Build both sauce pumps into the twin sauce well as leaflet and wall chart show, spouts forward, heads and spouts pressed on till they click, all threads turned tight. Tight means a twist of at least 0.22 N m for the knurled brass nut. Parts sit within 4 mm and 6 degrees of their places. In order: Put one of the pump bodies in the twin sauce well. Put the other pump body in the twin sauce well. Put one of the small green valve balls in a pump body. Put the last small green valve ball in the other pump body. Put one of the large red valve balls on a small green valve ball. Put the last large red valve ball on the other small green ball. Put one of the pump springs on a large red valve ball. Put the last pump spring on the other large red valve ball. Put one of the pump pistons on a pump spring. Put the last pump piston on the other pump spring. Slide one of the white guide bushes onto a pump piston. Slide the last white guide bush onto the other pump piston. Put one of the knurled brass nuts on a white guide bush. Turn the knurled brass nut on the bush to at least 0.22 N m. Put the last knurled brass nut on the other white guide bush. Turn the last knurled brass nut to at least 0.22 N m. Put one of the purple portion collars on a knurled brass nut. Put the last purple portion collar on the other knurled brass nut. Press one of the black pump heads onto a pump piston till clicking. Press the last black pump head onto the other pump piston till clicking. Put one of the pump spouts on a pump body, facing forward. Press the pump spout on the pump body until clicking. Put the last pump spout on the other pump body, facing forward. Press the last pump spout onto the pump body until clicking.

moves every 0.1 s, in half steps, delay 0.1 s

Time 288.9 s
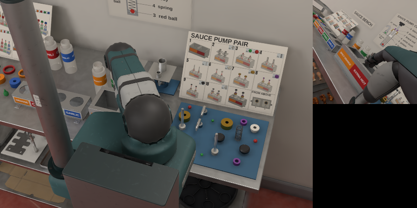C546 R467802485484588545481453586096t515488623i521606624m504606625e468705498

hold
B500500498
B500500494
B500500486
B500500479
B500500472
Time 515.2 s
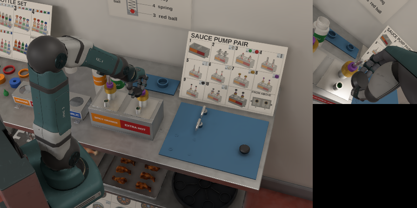C546 R472778541501600500550499587036t516520625i521572625m504570625e426668456

R411472573499472502500
R413478577502474501500
R420486576502478501500
R432496569501482503500
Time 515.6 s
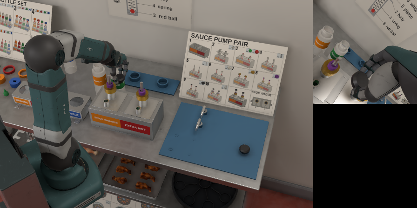C546 R455772555501600500532500595036t516520625i521572625m504570625e425668459

R451508552499486502500
R467516536
R482514519502496501500
hold
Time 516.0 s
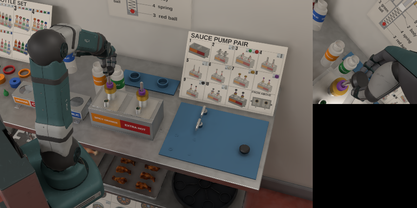C546 R446773565500600499523501597036t516520625i521572625m504570625e425669467

hold
hold
hold
hold
R500506500t501515497i499492499m500495499
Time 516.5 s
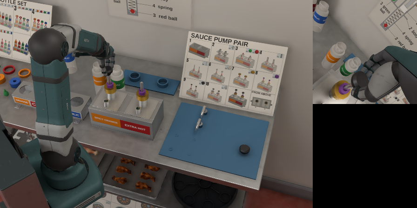C546 R445773566500600500522500597036t516520625i521572625m504570625e425670468

R501512498t502525494i499485497m500492498
R501514498t502532490i499480495m500489497
R500512500i499480494m501489496
R500512500t502531490i499479494m501488496
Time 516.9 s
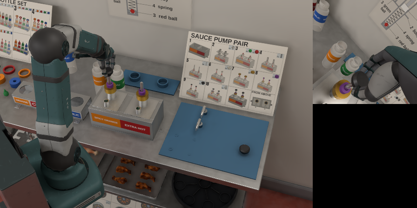C546 R445775566500600500522500597034t516522625i521571626m504570626e426670469

R500512500
R500514500
R501516498
R501518498
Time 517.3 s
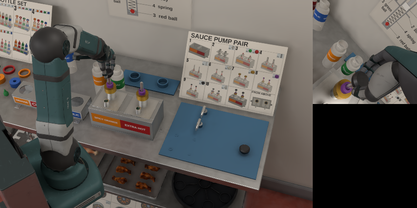C546 R445777567500600500522500597033t515522624i521571625m504570626e426670470

R500518500
R498520499
R498522499
hold
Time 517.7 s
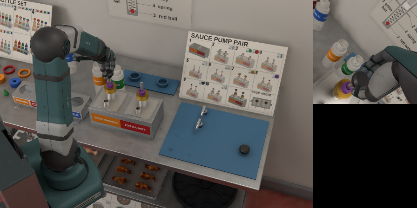C546 R445778567500600501522499597033t515522624i521571625m504570625e426670471

hold
R501506498
R501500498
hold
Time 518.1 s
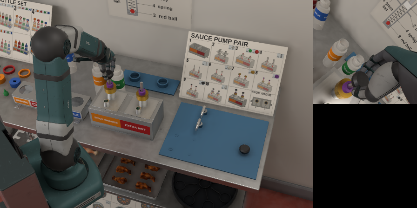C546 R445779566500600500522500597033t515522624i521571625m504570625e426671471

R500500500
hold
R500500500
Rt502524493i499485496m500491497
Rt501508498i500495499m500497499
Rt500499500i500501500m500501500
Rt500497500i500503500m500503500
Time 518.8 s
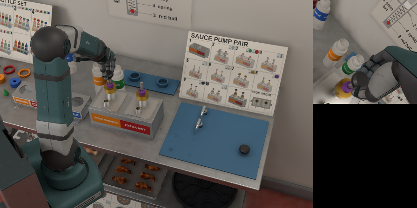C546 R445779566500600500522500597034t515521624i521571625m504570625e426671471

Rt500496500i500505500m500505500
Rt500489500i500512500m500512500
Rt500491500i500510500
Rt500495500i500506500m500507500
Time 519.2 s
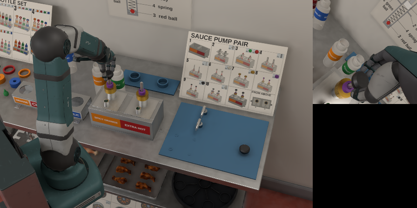C546 R445779566500600500522500597045t515516625i521577626m504576626e426671471

hold
Ri500499500
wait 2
R501480498
R504462498500502500500
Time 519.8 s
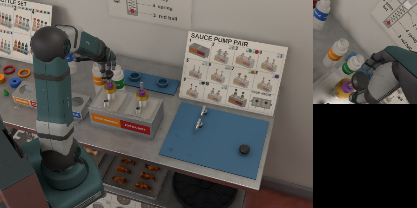C546 R445779566500600500522500597056t515511624i521582626m504583626e426671471

R516460493500504500500
R533474487500508500500
R563490476500516500500
R587502466500522500500
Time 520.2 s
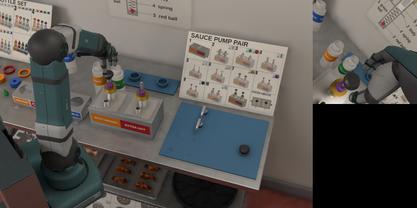C546 R448772565500600500525500597056t515511624i521582626m504583626e426669466

R601510458500526500500
R607518456500526500500
R609522457500526500500
R610526455498526499500
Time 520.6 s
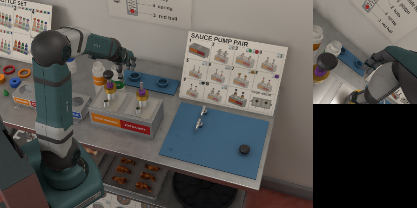C546 R466774557500600500541500591056t515511624i521582626m504583626e428669464

R610528455498526499500
R610530455501526498500
R608530454501526498500
R608532454501524498500
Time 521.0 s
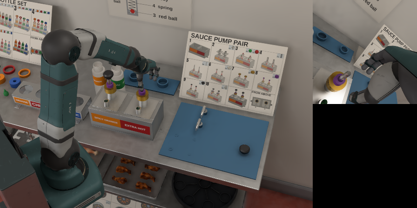C546 R486779549499600500557500582056t515511624i521582626m504583626e435671467

R608534454498524499500
R608536454498522499500
R606536453499522497500
R605536455501522498500
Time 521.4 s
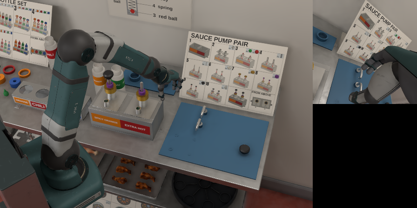C546 R507786540499600500570501571056t515511624i521582626m504583626e444674471

R603538454501522498500
R603540454500520500500
R603540454498518499500
R602540456499518497500
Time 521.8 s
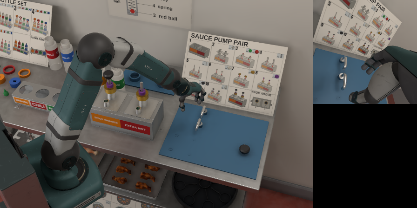C546 R527793532499600500580500560056t515511624i521582626m504583626e456679473

R602542456501518498500
R601544458501516498500
R600546457499516497500
R600548457501514498500
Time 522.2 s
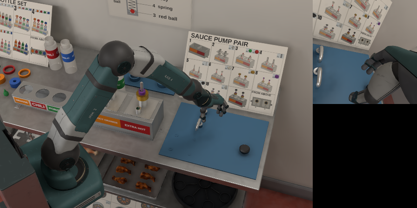C546 R547802523499600500587500549056t515511624i521582626m504583626e469688474

R597550457501514498500
R593554460500514500500
R584556464501512498500
R572554468499508497500
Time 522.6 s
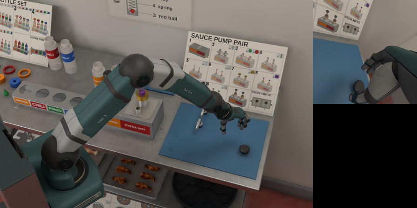C546 R566812515499600500592501540056t515511624i521582626m504583626e482700474

R551548477499506497500
R531538486
R516522493
R506508497
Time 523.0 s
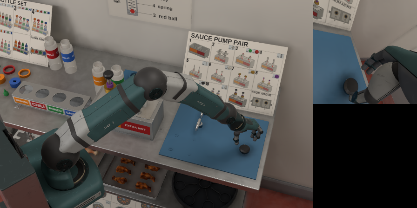C546 R577821510500600500593500536056t515511624i521582626m504583626e490710473

hold
hold
R498524499
R498544499
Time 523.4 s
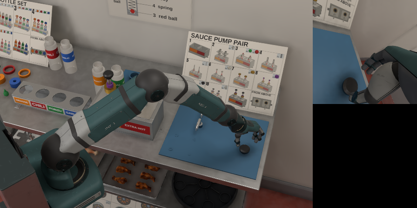C546 R578823510500600500593500536056t515511624i521582626m504583626e491711473

R500548500
R502536501t500505500i500495500m500495500
R500524500
R498516499i500495500m500495500
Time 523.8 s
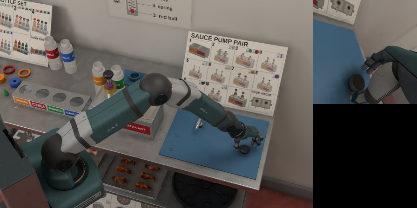C546 R578830510500600500593500536056t515511624i521582626m504582626e493717474

R500508500t500504500i500495500m500494500
Rt500504500i500494500m500494500
Rt500504500i500494500m500494500
Rt500504500i500494500m500494500
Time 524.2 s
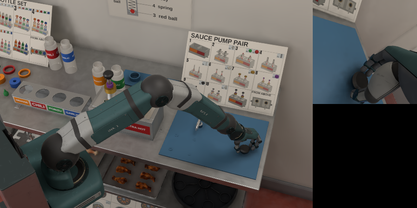C546 R578833510500600500593500536042t515517625i521574626m504574626e494718474

Rt500504500i500497500m500494500
Rt500499500i500499500m500494500
Rt500503499i500496499m500499499
Rt500510498i499493498m500498498
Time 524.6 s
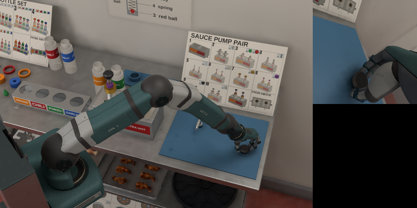C546 R578833510500600500593500536037t515517625i521571626m504568626e494718474

Rt501515497i499492498m500498498
Rt501513498
R500498500t501511498
R500488500t500509499i500494499
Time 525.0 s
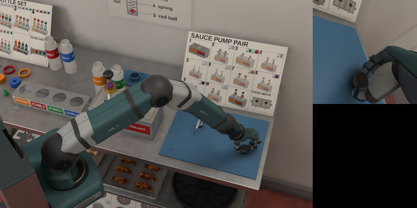C546 R578833510500600500593500536035t515519624i521570625m504569625e494718474

R497472501t500508499
R485454505t500507499i500495499m501498500
R471440513500496500500
R449430523500494500500t501506499
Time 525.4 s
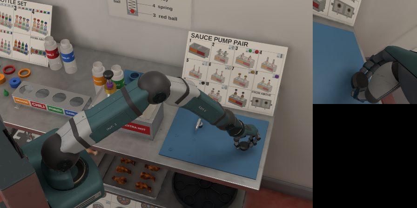C546 R576826511500600500593500536036t515519624i521570625m504569625e492714474

R429426530500490500500
R417428535499488502500t501507499m500498499
R413432537499488502500
R411436541499486502500
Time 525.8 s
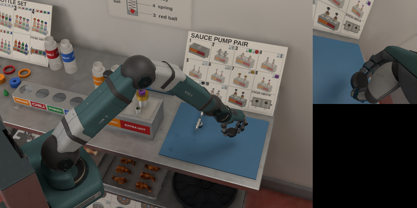C546 R562812517501600500590499543036t515518624i521570625m504569625e482700474

R408438541499486502500i500496500
R406440542499484502500t500506500
R405442544499484502500
R404444546499482502500
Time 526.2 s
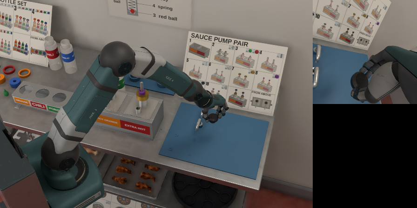C546 R544799525501600500585499552036t515518624i521570626m504569625e468687474

R404446546500482500500
R402446545500482500500
R402448545499480502500
R399450545499480502500
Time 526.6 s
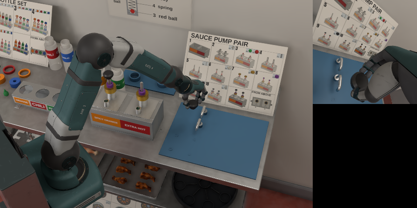C546 R525788533501600500578499562036t515518625i521570626m504569625e454678472

R398452547499480502500
R398452547499478502500
R398454547499478502500
R397458549500476500500
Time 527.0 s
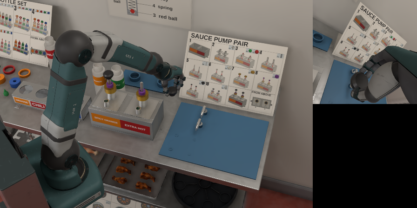C546 R505778542501600500568500574036t515518625i521570626m504569625e442672468

R395464548500476500500
R398472547499476502500
R408484541499478502500
R430502533501484503500
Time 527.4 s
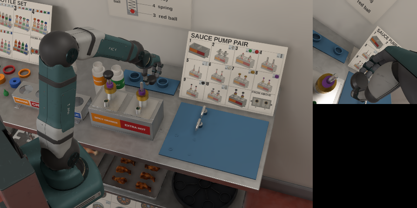C546 R486772551501600500555500584036t515518625i521570626m504569625e433670464

R453514521502490501500
R477514512
hold
Rt501506499m500499500
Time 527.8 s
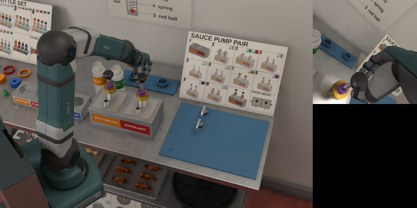C546 R478773554501600500549499587036t515518625i521570626m504569625e431670465

hold
hold
hold
R497500501
hold
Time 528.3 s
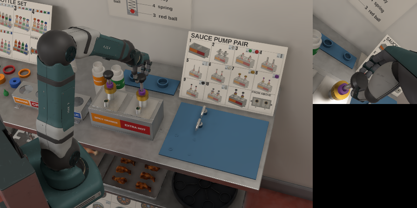C546 R478773555501600500549499587036t515519625i521570626m504569625e431670465

hold
hold
R502506501499502502500t502513497i499491497m500496499
R502510501501504503500t502524494i499485495m500493498
R502514501t503531491i499480493m500490497
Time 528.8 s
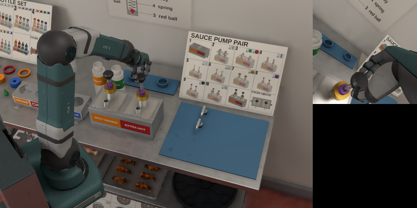C546 R478774555500600500550500587036t516519624i521570626m504569625e431670466

R500512500i499480494
R500512500t503531491i499479494
R500512500
R500514500
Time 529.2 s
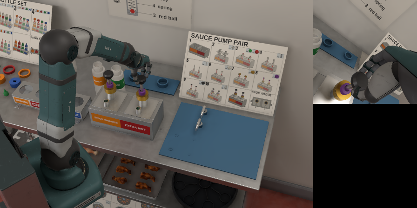C546 R478776555499600501551499586033t516520624i521569625m504568625e432670467

R498516499
R498516499
R500518500
R500520500
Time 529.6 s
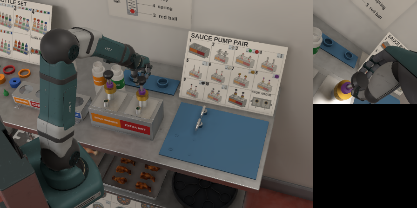C546 R478778555500600501551499586033t516520624i521569625m503568625e433670468

R500522500
R498522499
R498514499
R498506499
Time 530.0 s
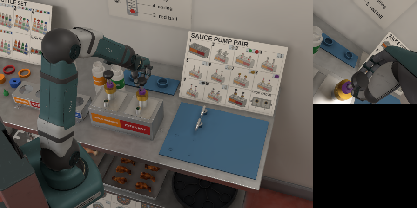C546 R478779555500600501551499586033t516520624i521569625m503568625e433671469

R500500500
R500500500
hold
hold
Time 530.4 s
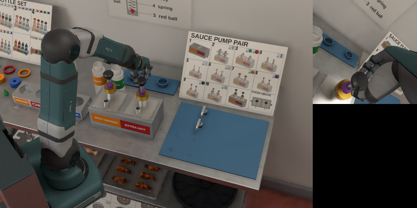C546 R478779555499600501551499586033t516520624i521569626m503568625e433671468

Rt501516497i499489498m500495499
Rt499500500i500499500m500499500
Rt500498500i500502500m500502500
Rt500496500i500504500m500504500
Rt500492500i500511500m500511500
Rt500489499i500513499m501514499
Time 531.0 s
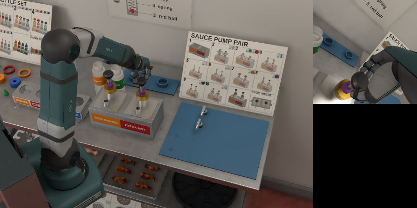C546 R478779555499600501551500586040t516517624i521573626m503571625e433671468

Rt500494500i500509500m501510500
Rt500499500i500503500
hold
hold
Rt500501500
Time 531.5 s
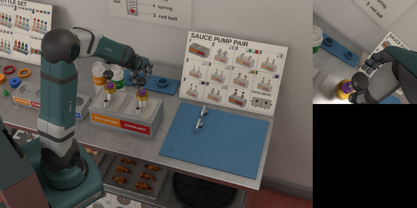C546 R478779555499600501551500586057t515510624i521583626m504583626e433671469

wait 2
R501478498499500502500
R504460498499502502500t500506500i500495500m500494500
R514460496498508503500t500512500i500489500m500488500
R529478494498514508500t500512500i500488500m500488500
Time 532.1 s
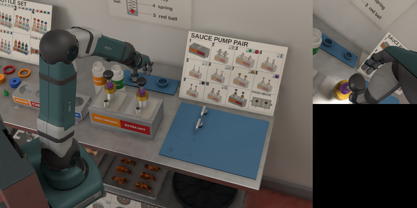C546 R478775555499600500551500586055t515512624i521582626m504582626e432670466

R549498492496522511500t500511500m500493500
R564514489494530515500t500503500i500494500m500494500
R568526487494532518500t500503500
R567530484494534518500t500501499i500496499m500498499
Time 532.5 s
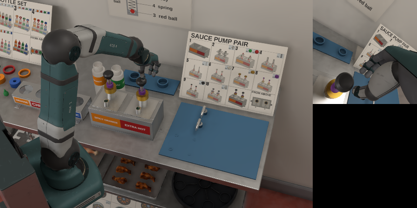C546 R486774553491600498563507578031t516524624i521570626m504570626e435671468

R565532485494534518500t500507499i500494499m500497499
R563532484494534518500t500501500i500500499m500500499
R560534484494532518500i500501500m500500501
R557536485494532518500m500501501
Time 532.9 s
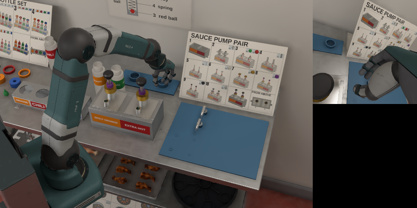C546 R498780550477597498578519560022t516528624i521564625m504566625e443675474

R556536484494534518500
R556536484494534518500i500501500
R555536486493532517500
R554538487493532517500
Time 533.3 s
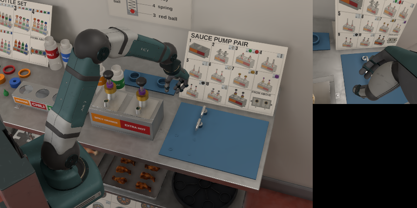C546 R509787548465594501586532539026t515526624i521567625m504568626e453680479

R554540487493534517500
R553542485493534517500
R553544485493534517500
R553546485493534517500
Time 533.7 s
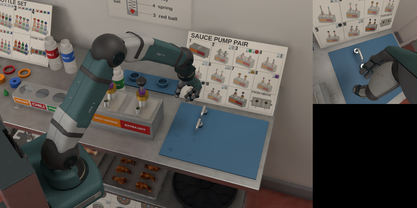C546 R519795545454589506588545516026t515526624i521567625m504568626e463688484

R553550485491534516500
R555554486492534514500
R552560486492532514500
R547562488493530512500
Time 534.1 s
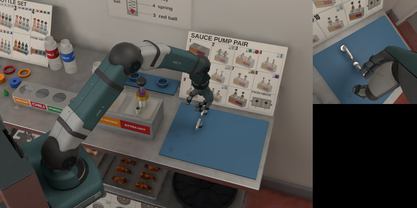C546 R530805542446583513583555492026t515526624i521567625m504568626e474700488

R536556491494522510500
R521544496496514507500
R508526498499508502500
R501510498500504500500
